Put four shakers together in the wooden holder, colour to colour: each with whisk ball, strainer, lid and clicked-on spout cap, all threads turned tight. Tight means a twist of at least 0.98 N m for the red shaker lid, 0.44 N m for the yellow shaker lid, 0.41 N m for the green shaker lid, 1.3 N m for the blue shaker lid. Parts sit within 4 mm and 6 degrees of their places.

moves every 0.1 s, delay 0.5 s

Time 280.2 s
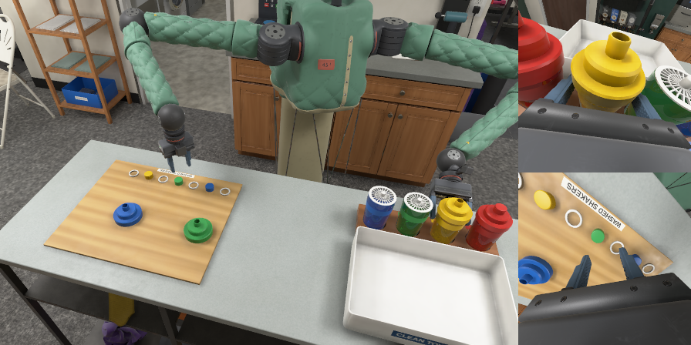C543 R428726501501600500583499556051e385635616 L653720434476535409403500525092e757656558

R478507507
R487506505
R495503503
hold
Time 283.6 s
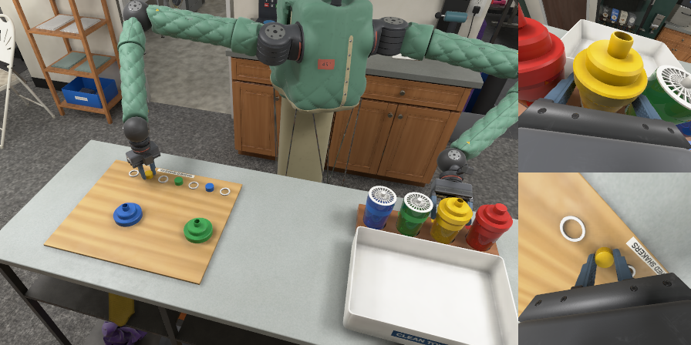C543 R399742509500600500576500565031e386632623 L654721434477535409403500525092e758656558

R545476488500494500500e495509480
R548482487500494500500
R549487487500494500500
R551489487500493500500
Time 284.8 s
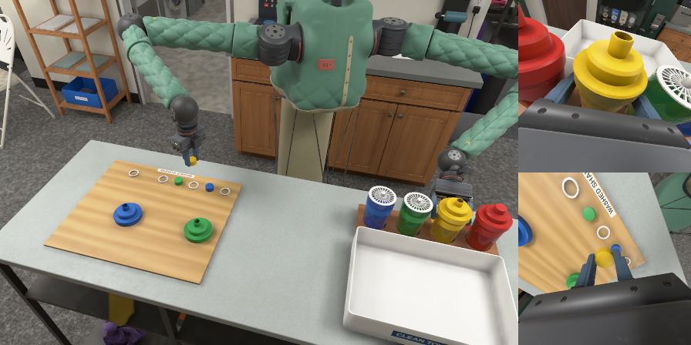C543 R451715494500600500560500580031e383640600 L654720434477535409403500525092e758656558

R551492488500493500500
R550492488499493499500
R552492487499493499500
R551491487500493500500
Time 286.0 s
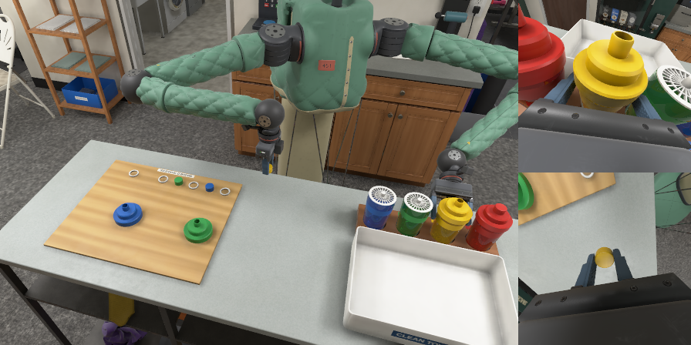C543 R518706475500600500533500594031e404662529 L654721434477535409403500525092e758656559

R551491488500493500500e547503457
R552491487499493500500e550503459
R550492487499493500500e548503464
R550492487500493500500e550501466
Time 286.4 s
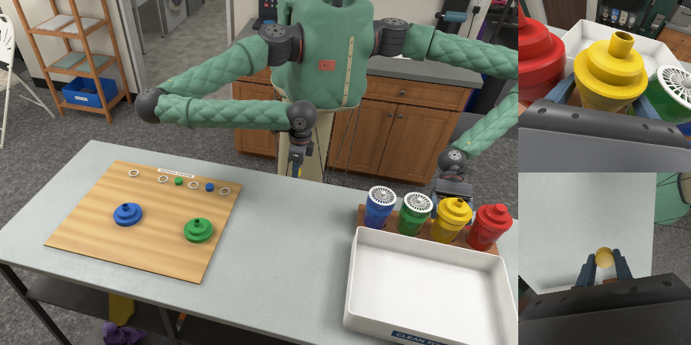C543 R540703468500600500523500597031e422666507 L654721434477535409403500525092e758655559

R549492487500494499500 L499498501
R549492487499494499500
R549492487499493500500
R551492487500493500500e551486476
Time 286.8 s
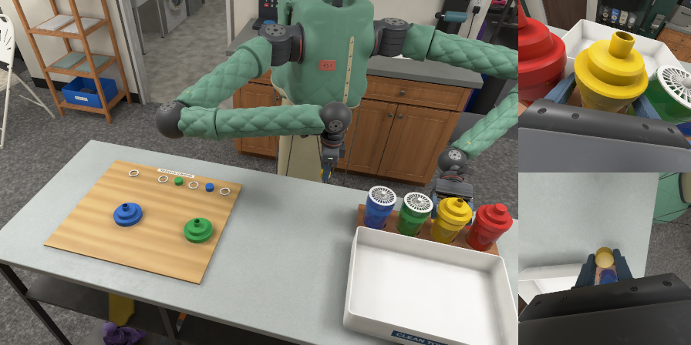C543 R563699462500600500512500599031e442666490 L654721434477535409403500525092e758655559

R550491487500493499500e550477479
R548491487499493499500e548486483
R548492487499493499500e550495485
R549491487500493499500
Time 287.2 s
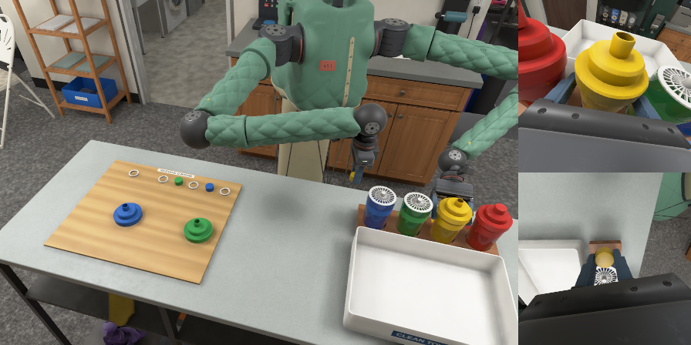C543 R585697456499600500502500600031e463665478 L654720434477535409403500525092e758655559

R549492486500494500500
R550492486499494500500
R550493487499493499500
R549494487499493499500
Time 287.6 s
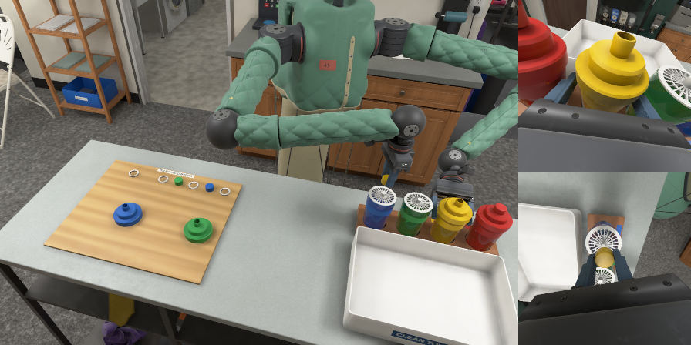C543 R607694449500600500492500600031e484657470 L654720434477534409403500525092e758655559

R548496487499493499500
R545500488499495500500
R538504490
R527507493
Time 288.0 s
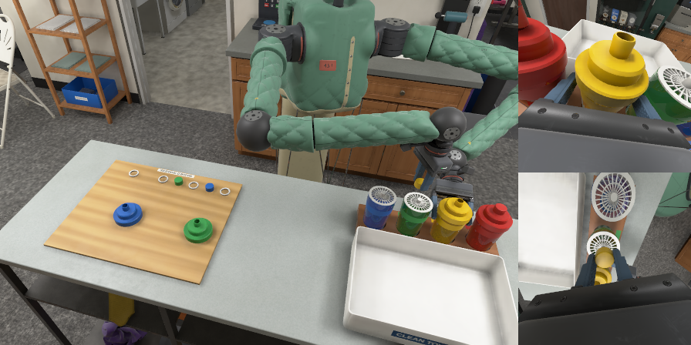C543 R630691443500600501482499598031e507655466 L654721434476535409403500525092e758655559

R514509496500500499500
R504508498
hold
hold
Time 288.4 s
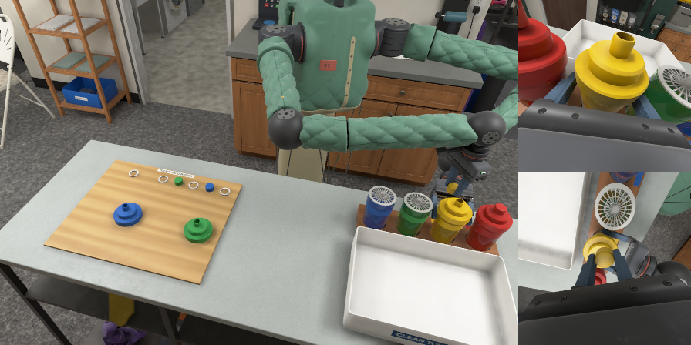C543 R650691437499600500475500597031e527653465 L654721434476534409403500525092e758655559

hold
hold
hold
hold
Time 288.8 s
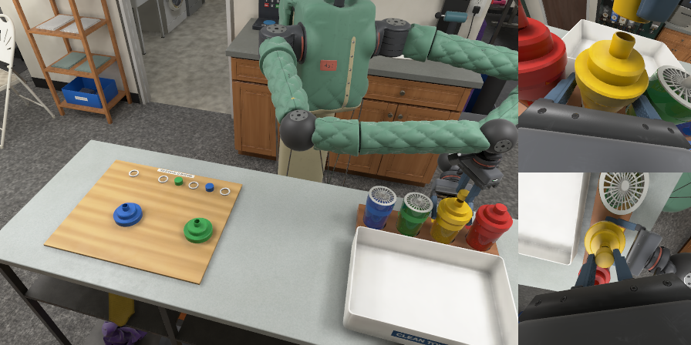C543 R654695436500600500475500597031e531654466 L654721434476535409403500525092e758655558

R497498501 L497498500
R496498502
hold
hold
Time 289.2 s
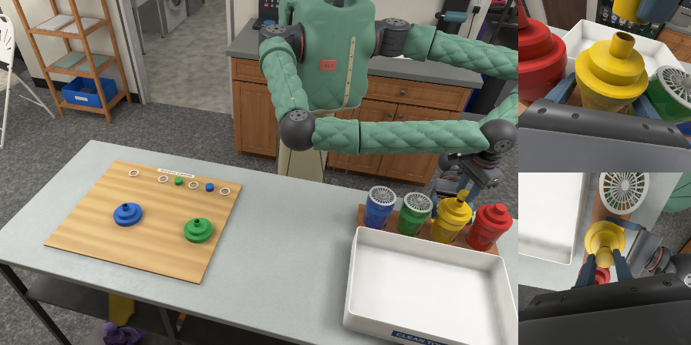C543 R654695436500600500475500597031e532654466 L654720434476534409403500525092e758655559

hold
hold
R499499501
hold
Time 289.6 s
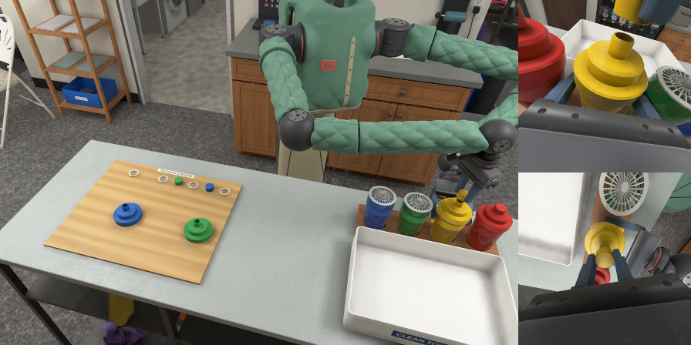C543 R653695436500600500475500597031e531654466 L654720433476535409403500525092e757655558

hold
L498498501
hold
hold
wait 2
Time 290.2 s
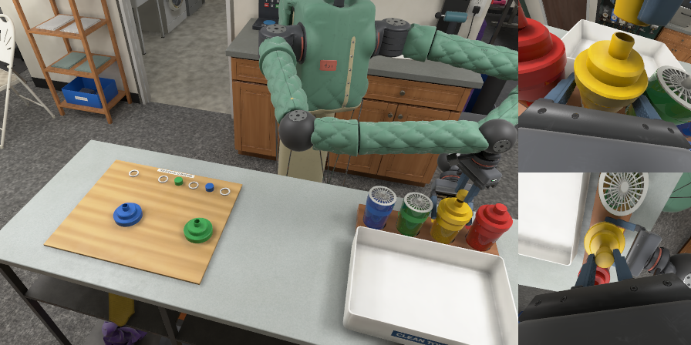C543 R654695436500600500475500597031e531654466 L654720433476535409403500525092e757655558

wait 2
R499506501
R499513501
R499514501
R499510501
R498509501
R498509501
R499509501
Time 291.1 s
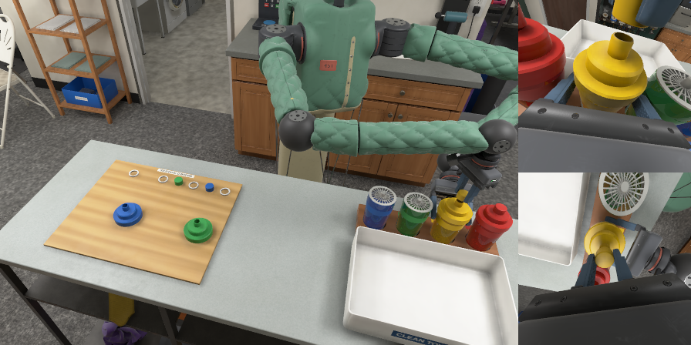C543 R654697436500600500475500597031e531656466 L654720434476534409403500525092e757655558

R499512501
R499513501
hold
hold
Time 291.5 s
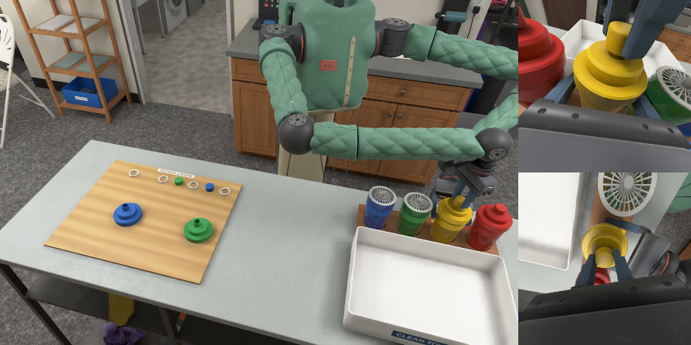C543 R654702436500600500475500597031e531658466 L654720434476535409403500525092e757655558

R498511501
R498510501
R498505501
R498500501500500500514
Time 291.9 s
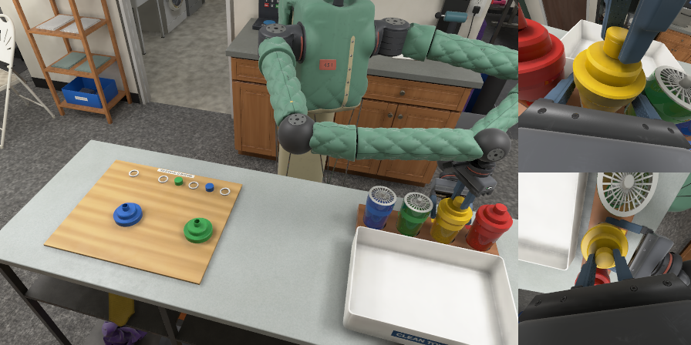C543 R654702436500600500475500597031e531659466 L654720434476534409403500525092e757655558

R498499501
hold
hold
R499495502 L499497504
R499486502 L501495510
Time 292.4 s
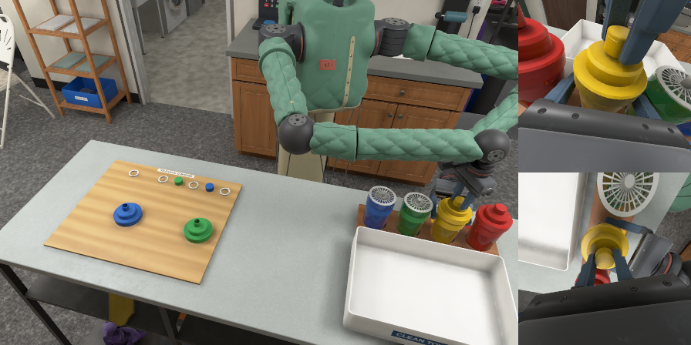C543 R654703436500600500475500597031e531659466 L654721434476535409403500525092e757655558

R498477502 L503492518
R492472502 L505489525
R483472502500499500537 L506488529e509495519
R469482502500496500500 L504489529e509497520
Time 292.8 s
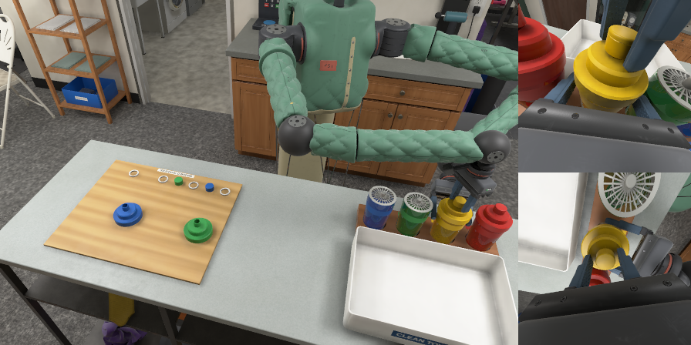C543 R654703436500600500475500597045e531658466 L654720433476535409403500525092e758655558

R455494501500493500500 L501489527e507498517
R448502501500492500500 L490491523e502498505
R445508501501491500500 L477495520
R446507501501490500500 L464497515
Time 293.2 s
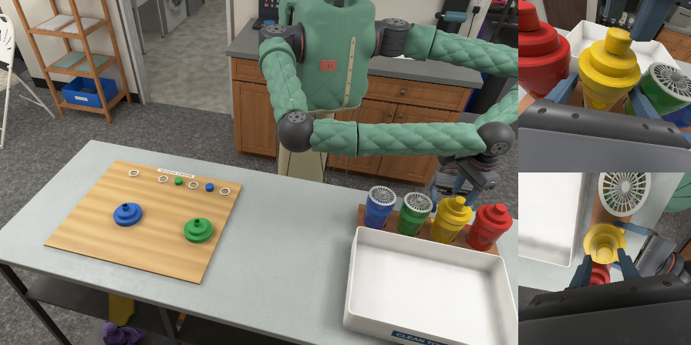C543 R652694436500600500475500597045e528653465 L656717442476534409403500525092e762653567

R446508502500490500500 L456498513
R446509503500491500500 L457500510
R446508503500491501500 L464501504
R446507503500491501500 L474503495
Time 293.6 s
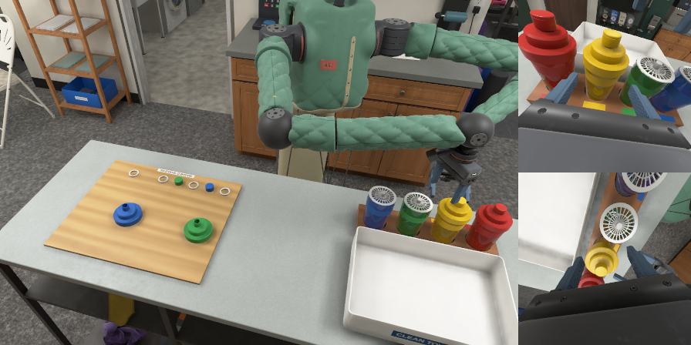C543 R633692437500600499465501594082e507655466 L654714453477534409403500525092e763652571

R447508503500491500500 L483506487e484506474
R446508503501490500500 L488507481e485504476
R447508503501490500500 L492506478e486503479
R445509502500491500500 L494508477e486505480
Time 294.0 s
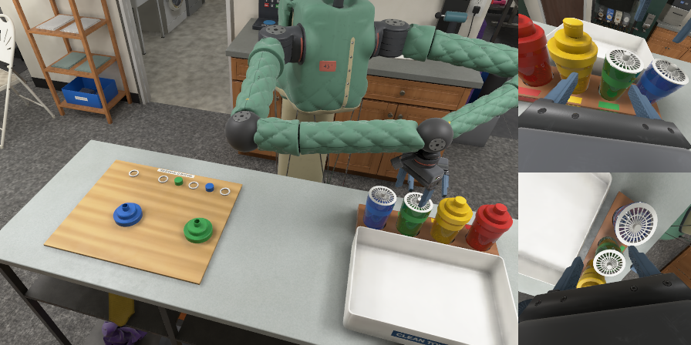C543 R609696437500600500451501587082e485658470 L637714457477535409403500525092e757655557

R445508502500491500500 L493507479e486507481
R446508503500491500500 L494505483e488506484
R447507503500491501500 L496503488e491504488
R446508503500490501500 L498501494e494503492
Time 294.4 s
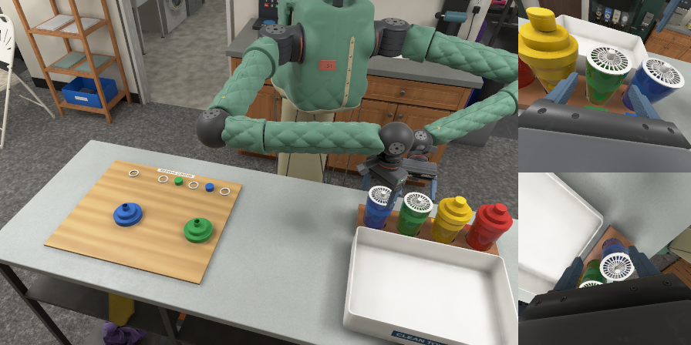C543 R586700438500600500439500579082e464660477 L630717451477535409403500525092e751656548

R448508503500490500500 Le496502495
R448508503500491500500 L500499501
R447507502500491500500
R447508502501491500500
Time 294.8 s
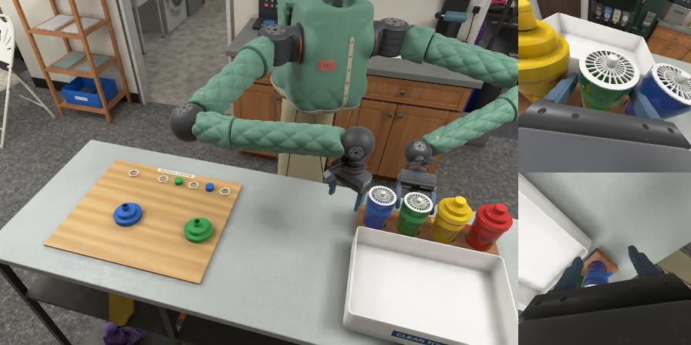C543 R562705439500600500429501570082e443661489 L628720442477535409403500525092e747658542

R448508503501491501500
R448508503500491501500
R448508502500491500500
R448508503500491500500
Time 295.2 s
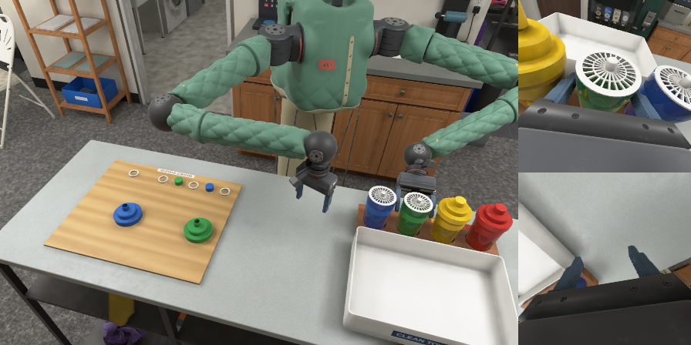C543 R539709440500600499419501559082e425661503 L627720441477535409403500525092e747658542

R447508503500490501500
R447507503499490501500e480496529
R447508502499491500500e482494528
R448508502500491500500
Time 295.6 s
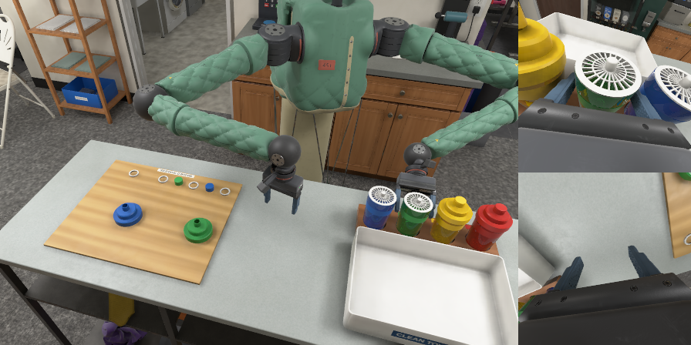C543 R515713441500600500412500547082e412661518 L627720441477535409403500525092e747658542

R448507502500491500500
R448507503500491501500
R449508503500491501500
R457508502500493500500
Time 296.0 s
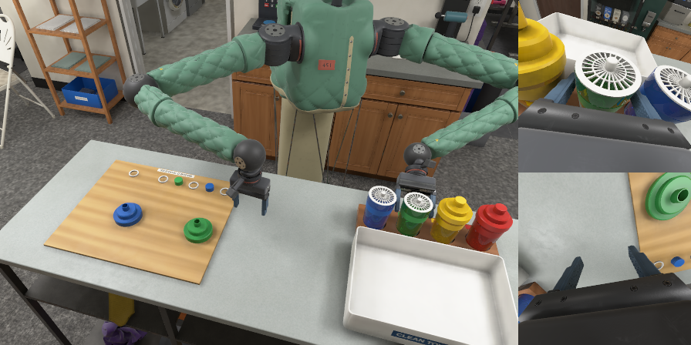C543 R492717442500600500406500533082e401659534 L627720441477535409403500525092e747658542

R464509502500494500500
R476509502
R487507502
R495504501
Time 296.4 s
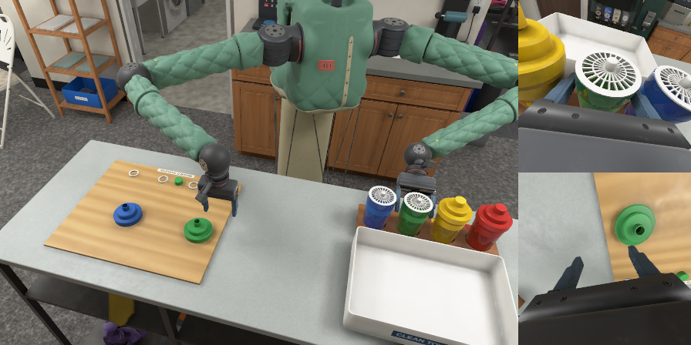C543 R469721442500600500402500520082e394657547 L627720441477535409403500525092e747658542

hold
hold
hold
hold
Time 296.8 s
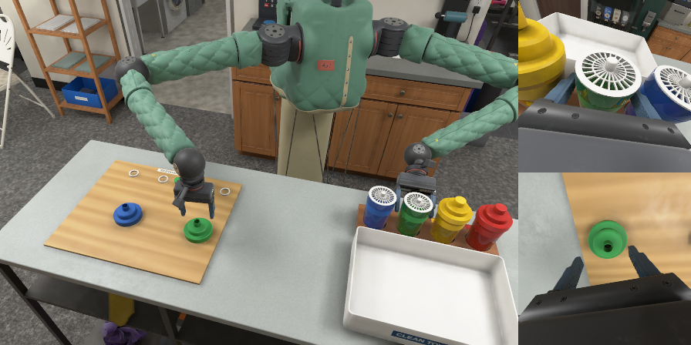C543 R455726443500600500401500512082e392657553 L627720441477535409403500525092e747658542

hold
R503498502 L502499502
L503499502
R502497501
hold
R501498501
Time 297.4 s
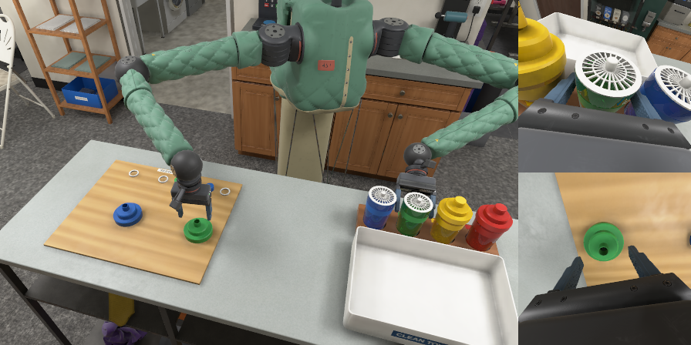C543 R454727443500600500401500513082e392657553 L627720441477535409403500525092e747658542

R501499501
R501506501
R501514502
R501521502
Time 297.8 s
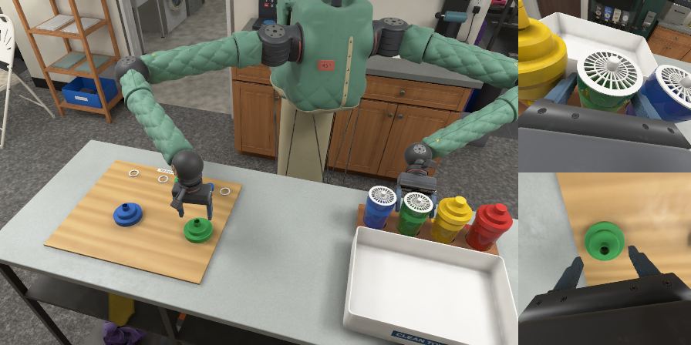C543 R454727443500600500401500513082e392657553 L628720441477535409403500525092e748658543

R501524501
R501521501
R501515501
R500507501
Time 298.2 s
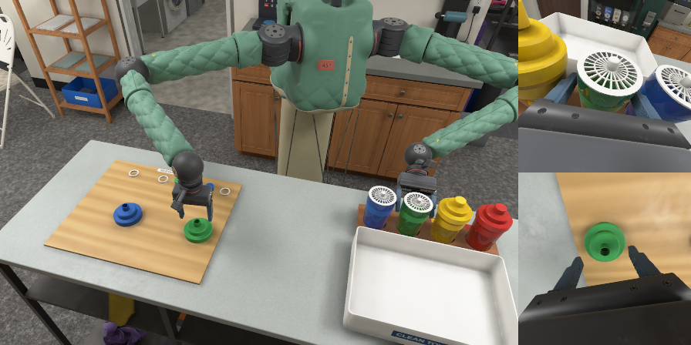C543 R454730443500600500401500513082e392657552 L628720441477535409403500525092e748658543

R500500502
hold
R501498501500500500460
R501498501500500500460
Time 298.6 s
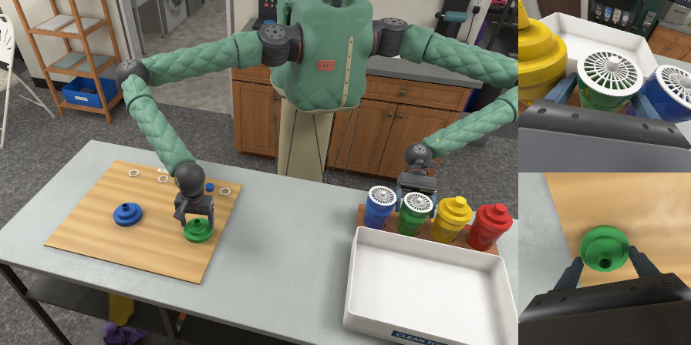C543 R455740443500600500401500513082e393659551 L628720441477535409403500525092e748658543

R501498501500500500460
R500498501500500500460
R500498501500500500490
R501498501499500500490
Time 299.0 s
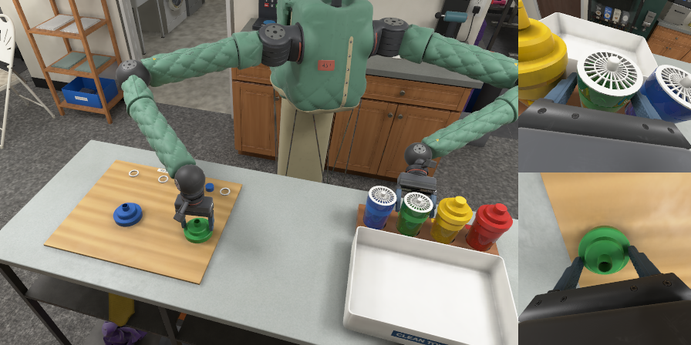C543 R454741443500600500401500513082e393659551 L628720441477535409403500525092e748658543

R501494501499500500490
R501485502
R503474502
R508462501e502493493
R515456501
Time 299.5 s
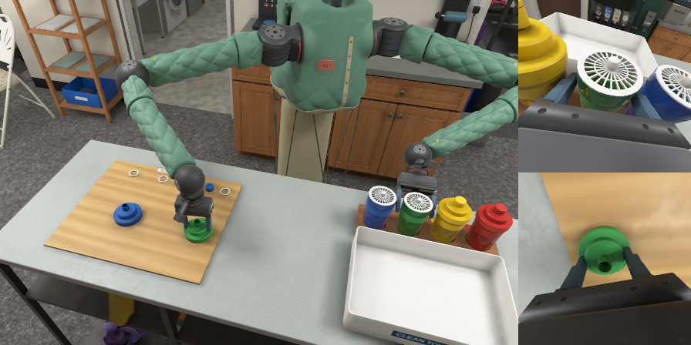C543 R454741443500600500401500513065e393659551 L628720441477535409403500525092e748658543

R525456501500499500500
R535463502501497500500
R542469500501494500500
R547476501500491500500
